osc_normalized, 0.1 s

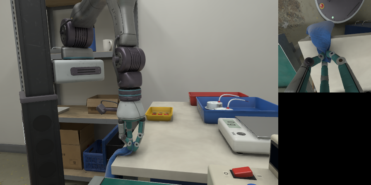R 87 -347 774, 0 1 -100, 99 17 0, 0, tips 0 -3 124, 8 5 126, -5 3 127. Camera -153 -757 987, 54 83 -14, 83 -55 -3

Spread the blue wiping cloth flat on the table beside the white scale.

[0.046, -0.045, 0.000, 0.000, 0.000, 0.000, 0.58, 0.000, 0.000, 0.000, 0.000, 0.000, 0.000, 0.000, 0.000, 0.000]
